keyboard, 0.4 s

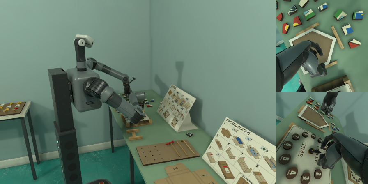R -4 755 1680, 0 100 1, 2 -1 100, 8, tips 17 30 108, 25 63 109, 6 44 75, -13 40 66. L -73 722 1950, 41 71 -58, 27 -70 -66, 14, tips 17 -25 107, 26 -68 109, 6 -44 74, -13 -40 67. Base. Camera 830, -1 32 95, 100 2 0

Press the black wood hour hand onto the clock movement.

R> a9 x4 thumb 0 5 0 index -1 -5 0 L> x1
